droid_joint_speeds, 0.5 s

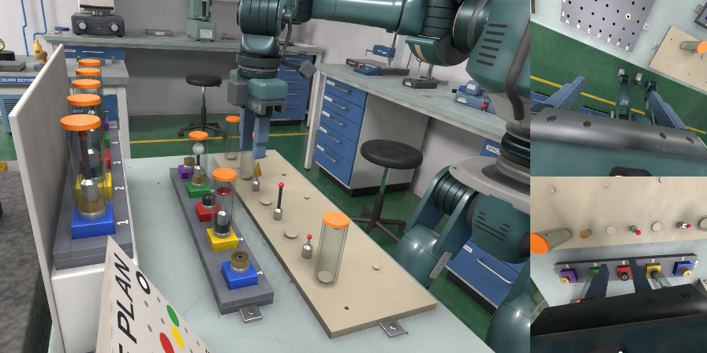R joints 93 44 -97 95 -88 85 51, 491 -213 989, 0 0 -100, 0 100 0, 36. L joints -26 130 41 116 126 -82 47, 370 250 1159, 0 0 -100, 0 -100 0, 110. Torso joints 440. Base. Camera 794 304 1213, -49 -76 -42, -86 51 8

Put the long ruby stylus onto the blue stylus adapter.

[-0.08, -0.09, -0.06, 0.23, -0.10, -0.11, -1.33, 0.67, 0.00, 0.00, 0.00, 0.00, 0.00, 0.00, 0.00, 0.00, 0.002, 0.000, 0.000, 0.000]
